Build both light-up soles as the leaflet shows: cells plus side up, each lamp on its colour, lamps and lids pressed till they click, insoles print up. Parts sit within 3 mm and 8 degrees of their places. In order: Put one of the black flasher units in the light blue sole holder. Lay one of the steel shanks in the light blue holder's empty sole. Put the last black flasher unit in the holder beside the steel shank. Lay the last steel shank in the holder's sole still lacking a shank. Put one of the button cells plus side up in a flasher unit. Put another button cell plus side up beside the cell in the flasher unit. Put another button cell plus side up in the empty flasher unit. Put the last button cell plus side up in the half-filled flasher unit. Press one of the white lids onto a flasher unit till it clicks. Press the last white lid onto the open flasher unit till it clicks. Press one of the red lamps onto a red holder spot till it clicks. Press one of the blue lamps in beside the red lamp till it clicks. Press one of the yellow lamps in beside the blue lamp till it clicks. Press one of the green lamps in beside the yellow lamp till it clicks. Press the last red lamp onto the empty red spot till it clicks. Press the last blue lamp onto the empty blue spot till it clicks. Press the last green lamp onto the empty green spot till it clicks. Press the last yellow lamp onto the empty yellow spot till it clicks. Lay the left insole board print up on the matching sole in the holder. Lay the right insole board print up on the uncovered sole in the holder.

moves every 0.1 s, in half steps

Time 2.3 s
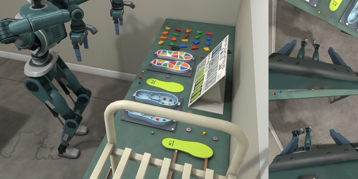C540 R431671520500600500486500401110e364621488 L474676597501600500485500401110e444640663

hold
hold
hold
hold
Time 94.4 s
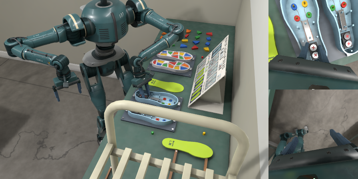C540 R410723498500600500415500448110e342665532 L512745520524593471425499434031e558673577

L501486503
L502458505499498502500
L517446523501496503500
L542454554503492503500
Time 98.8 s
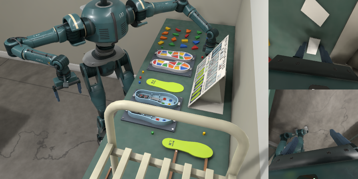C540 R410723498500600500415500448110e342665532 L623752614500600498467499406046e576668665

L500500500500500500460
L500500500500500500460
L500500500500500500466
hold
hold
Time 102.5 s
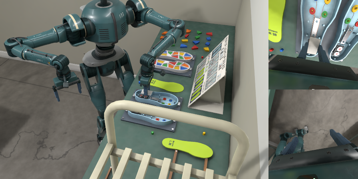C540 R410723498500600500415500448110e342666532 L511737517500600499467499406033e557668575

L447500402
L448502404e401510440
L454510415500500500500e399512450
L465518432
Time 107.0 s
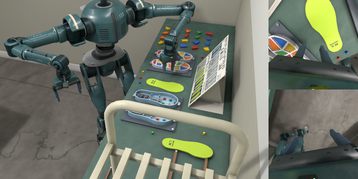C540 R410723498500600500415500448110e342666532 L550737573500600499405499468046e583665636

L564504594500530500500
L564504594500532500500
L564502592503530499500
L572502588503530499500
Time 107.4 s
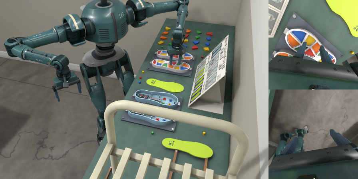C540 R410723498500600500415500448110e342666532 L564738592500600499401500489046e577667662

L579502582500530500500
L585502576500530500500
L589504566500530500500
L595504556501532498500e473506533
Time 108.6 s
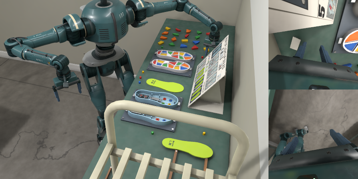C540 R410723498500600500415500448110e342666532 L629739612499600499415500553046e576667666

L608506484499530497500
L590520486499528497500e529506402
L568534489501524498500
L539526493501514496500
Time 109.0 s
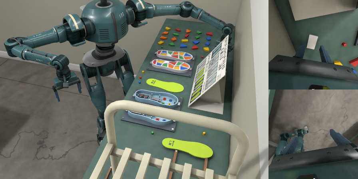C540 R410723498500600500415500448110e342666532 L646744610499600499426500567046e582669646

hold
L501502498
hold
L499504497500502500500
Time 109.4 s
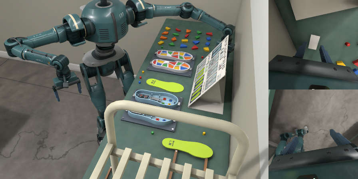C540 R410723498500600500415500448110e342666532 L646745610501600499426501568046e582670643

L498518499
L498534499
L500536500
L498530499
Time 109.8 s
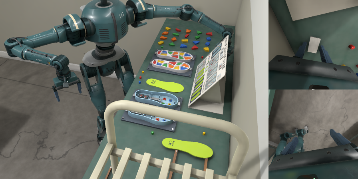C540 R410723498500600500415500448110e342666532 L646751610500600499427501568046e582672642

L499516502
L500506500
hold
L500500500500500500460
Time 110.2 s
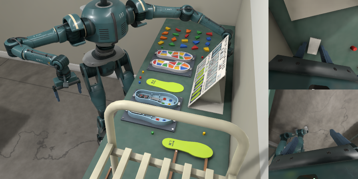C540 R410723498500600500415500448110e342666532 L646753610500600499427501568046e582673641

L500500500500500500460
L500500500500500500460
L500500500500500500466
hold
hold
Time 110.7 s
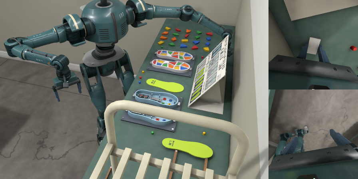C540 R410723498500600500415500448110e342666532 L646753610500600499427501568033e582673641

L490468503500490500500
L478436507499480502500
L451434516499474502500
L423452523499470502500
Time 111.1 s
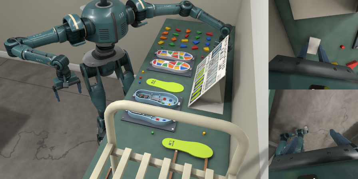C540 R409723498500600500415500448110e342666532 L641743611500600498419501559033e580668652

L404474531500468500500
L394490534499468502500
L390498532501468503500
L391500530501466503500
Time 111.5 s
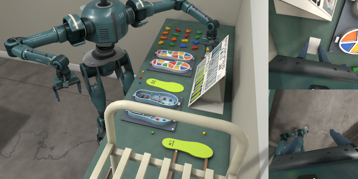C540 R410723498500600500415500448110e342666532 L620739618501600498408501539033e571667674

L389500523501466503500e449512571
L387498512499466502500
L388498493499468502500
L390500481501468503500
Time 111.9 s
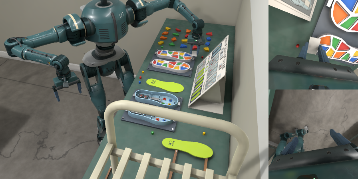C540 R410723498500600500415500448110e342665532 L597738620501600498401501515033e562669686

L395500466501468503500
L401498451499466502500
L406498436499466502500
L414498428499466502500
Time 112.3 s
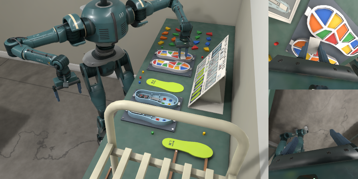C540 R409723498500600500415500448110e342665532 L576738610501600498400500491033e564668684

L420498422501468503500
L427498416499468502500
L430498413500466500500
Re500502500 L430498411500466500500e548486379
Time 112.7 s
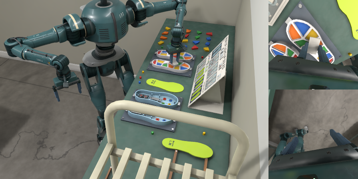C540 R410723498500600500415500448110e342665532 L560738592500600499405500468033e576667665

L433496409500466500500
L435496410500466500500
L432498411499466502500
L433498409497466501500
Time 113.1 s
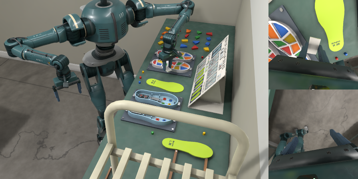C540 R410723498500600500415500448110e342666532 L545737574500600500416500446033e582665637

L433496409498466499500e491492373
L432498411500466500500
L432498411499468502500
L430498411497468501500
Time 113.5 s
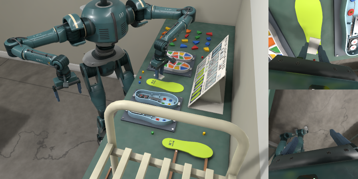C540 R409723498500600500415500448110e342666532 L531737554500600500431499428033e579664610

L432496411498468499500
L432496411498466499500e447502400
L433498409499466502500e439500405
L434500412499468502500
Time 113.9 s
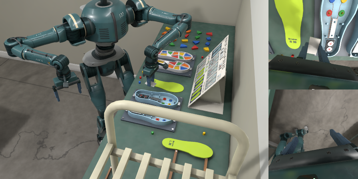C540 R410723498500600500415500448110e342665532 L517736535500600500451499413033e568665588

L443512424498470499500
L456524441498474499500
L474522465498484499500
hold
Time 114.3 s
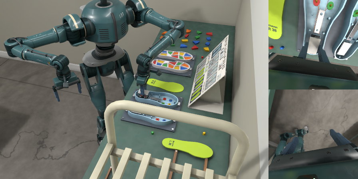C540 R409723498500600500415500448110e342666532 L507739523500600499467499405033e558669577

hold
hold
L502520501
L502536501500502500500
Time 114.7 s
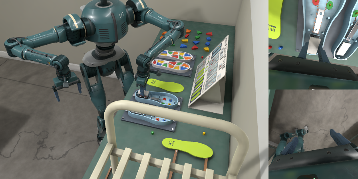C540 R409723498500600500415500448110e342666532 L507741522500600499468499405033e558669577

L499538502
L499526502
L500524500
L500526500
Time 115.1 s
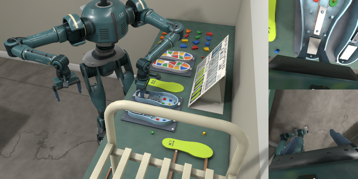C540 R409723498500600500415500448110e342666532 L507746523500600499467499406033e557673576

L502528501
hold
hold
hold
L502514501e500498500
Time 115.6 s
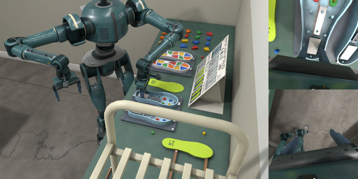C540 R409723499500600500415500448110e342666532 L507746523500600499467499406033e557673576

L502502501502500501510
L500500500500500500509
L500500500
hold
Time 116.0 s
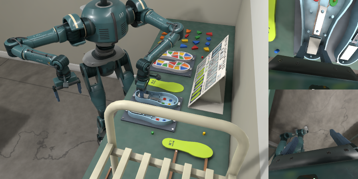C540 R409723498500600500415500448110e342666532 L507746523500600499467499406042e557672576

L502494501
L506470502
L512446509
L536450535
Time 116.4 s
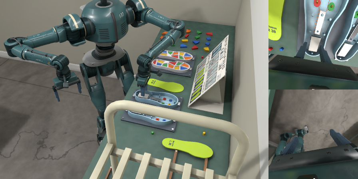C540 R409723498500600500415500448110e342665532 L509739524500600498467498406042e559669578

L565468560502500501484
L581486575e570482583
L583496577e563484591
L582504579e558492598
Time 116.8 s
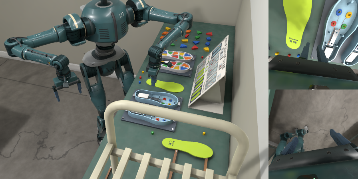C540 R410723498500600500415500448110e342665532 L526736540499600499467499406026e572665594

L584504578e551498604
L584504578e541500604
L583504577e532498605
L583504577e525498611
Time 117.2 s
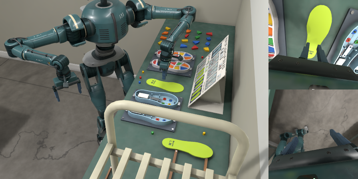C540 R410723498500600500415500448110e342666532 L543737556499600499467499406026e581665617

L584502578e516502612
L584504580e506502613
L582504579e498502610
L583502577e491504607
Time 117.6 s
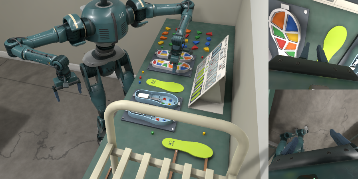C540 R410723498500600500415500448110e342666532 L561738573500600499467499406026e582665641

L583502577
L584504578
L584504578
L583504577
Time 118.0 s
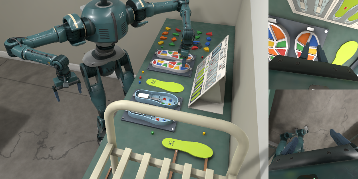C540 R410723498500600500415500448110e342666532 L579738590500600499467499406026e577666662

L582504579
L582504579
L583502577
L583502577
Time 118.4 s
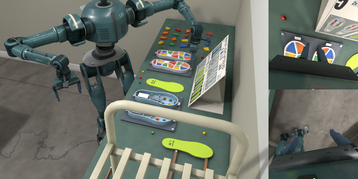C540 R410723498500600500415500448110e342666532 L596739606500600499467499406026e571667675

L583504577500500500500e476506532
L583504577e480510525
L581506575
L568522563
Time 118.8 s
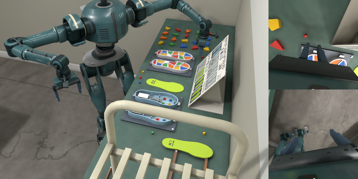C540 R410723498500600500415500448110e342666532 L613740622500600498467498406026e567668680

L550534548
L526526527
L510510508
hold
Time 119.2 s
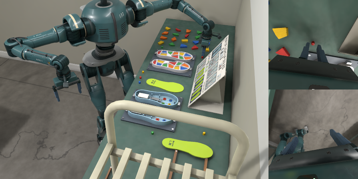C540 R410723498500600500415500448110e342666532 L618745627500600498467498406026e567668679

L500500500
L500502500
L500516500500498500500
L498532499
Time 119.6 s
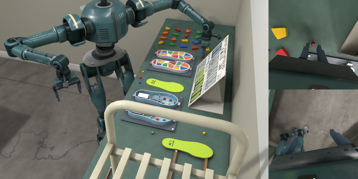C540 R409723498500600500415500448110e342666532 L618747627500600499468499405026e568668679

L497536501
L500528500501500498500
L499516502
L500506500
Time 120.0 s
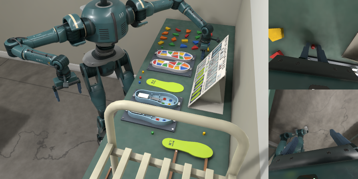C540 R410723498500600500415500448110e342666532 L618752627500600499468499405026e569668677

hold
L500500500500500500474
hold
hold
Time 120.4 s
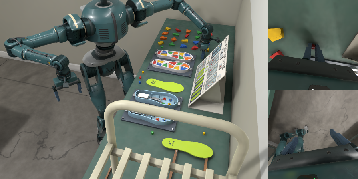C540 R410723498500600500415500448110e342666532 L618752627500600499468499405013e569668677

hold
hold
hold
L496468494
L485438482
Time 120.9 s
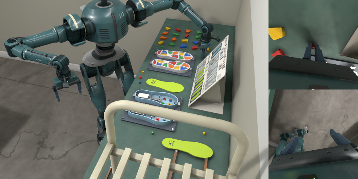C540 R410723498500600500415500448110e342666532 L617748627501600499468499405013e568668678

L463434461
L443450441
L431472428
L426490424
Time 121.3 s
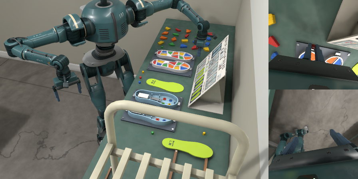C540 R409723498500600500415500448110e342666532 L605739614501600499468500405013e568668679

L422498422499500502500
L423498421
L423498419
L424498417
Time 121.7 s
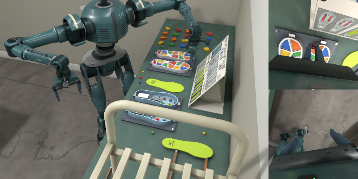C540 R410723498500600500415500448110e342666532 L589738597500600499468499405013e573667671

L426498417
Re500502500 L429498414e530490424
L434498414e529486415
L436496413e524486406
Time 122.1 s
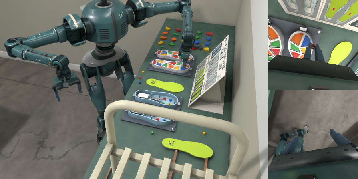C540 R410723498500600500415500448110e342666532 L574738579500600499468499405013e580666655

L434498412
L437498409
L441498406
L443496405
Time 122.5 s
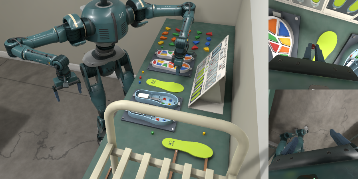C540 R410723498500600500415500448110e342666532 L561737559500600499468499405013e583665632

L443498405e488494393
L446498404
L448496402498500499500
L450496405
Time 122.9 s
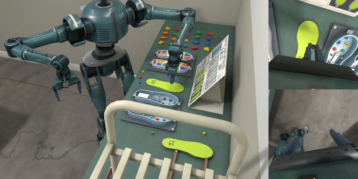C540 R410723498500600500415500448110e342666532 L550737539500600499468499405013e579664609

L450498405
L450500405
L456512416e451506418
L466520434
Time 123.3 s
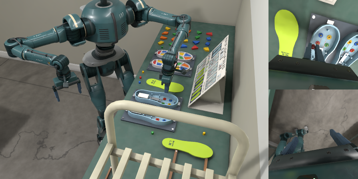C540 R409723498500600500415500448110e342666532 L540738520500600500468499405013e569666590

L481518463
hold
hold
hold
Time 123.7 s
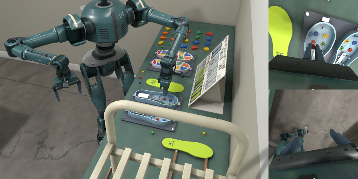C540 R410723498500600500415500448110e342666532 L539740517500600499468499405013e566667586

L500516500
L499532502
L499536502
L499526502
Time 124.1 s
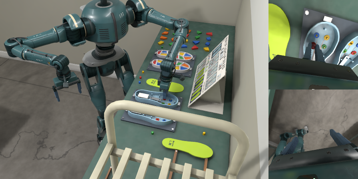C540 R410723498500600500415500448110e342666532 L539745517500600499468499405013e566670585

L500520500
L500520500
L500522500
L499526502
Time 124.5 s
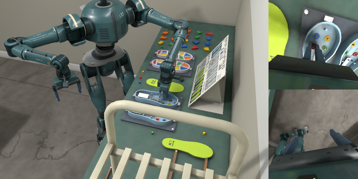C540 R409723498500600500415500448110e342666532 L538747517500600498468498405013e565672585

L499528502
hold
hold
L502514501
L502502501502500501510
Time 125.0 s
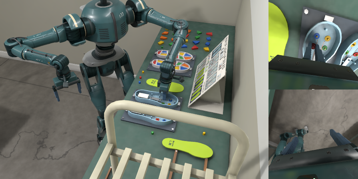C540 R409723498500600500415500448110e342666532 L538747517500600499468499405013e565672585

L500500500500500500507
L500500500
hold
L502494501
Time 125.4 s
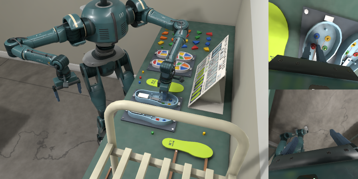C540 R409723498500600500415500448110e342666532 L538747517500600499468499405020e565672585

L502470501
L504444508e512466513
L519444537500502500500e529460536
L536458571501504498506
